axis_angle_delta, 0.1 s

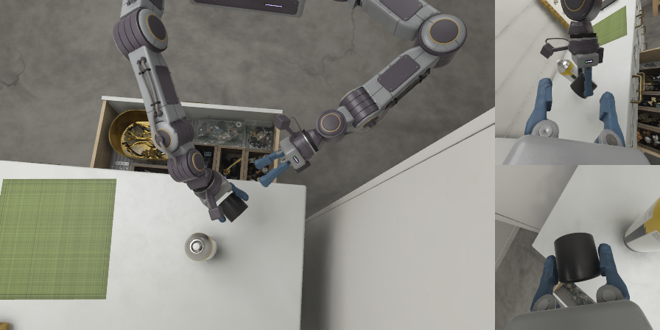R 577 40 121, 30 55 -78, 77 -62 -15, 60. L 502 103 207, 60 -74 -29, -61 -19 -77, 72. Base. Camera 682 94 973, -24 -4 -97, -14 99 0

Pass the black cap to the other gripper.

right position: -1.7 0.8 3.5; rotation: -0.10 1.00 0.00 10.5; gripper: 5.0
left position: 0.5 0.2 -0.9; rotation: 0.80 -0.56 -0.20 10.1
base: 0.0 0.0 0.0
